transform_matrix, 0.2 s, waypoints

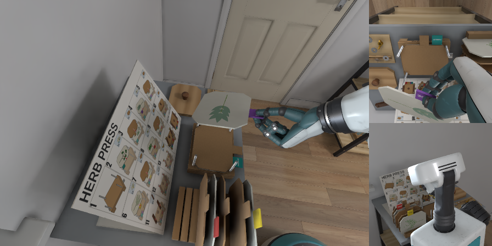R 503 -498 265, 61 -72 -34, -13 33 -94, 0, tips 14 40 124, 22 53 125, 6 53 124, -10 43 56, -22 42 51. Base. Camera 746 -232 608, -11 -58 -80, -99 9 8
matrix: -0.779 -0.131 0.613 0.503 -0.618 0.327 -0.716 -0.498 -0.107 -0.936 -0.335 0.265; gripper: 0.000; thumb: 0.014 0.040 0.124; index: 0.022 0.053 0.125; middle: 0.006 0.053 0.124; ring: -0.010 0.043 0.056; little: -0.022 0.042 0.051
base: 0.000 0.000 0.000

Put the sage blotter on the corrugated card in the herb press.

matrix: -0.655 -0.275 0.704 0.491 -0.752 0.152 -0.641 -0.494 0.069 -0.950 -0.306 0.251; thumb: 0.017 0.063 0.113; index: 0.020 0.039 0.119; middle: 0.005 0.043 0.119; ring: -0.010 0.044 0.055
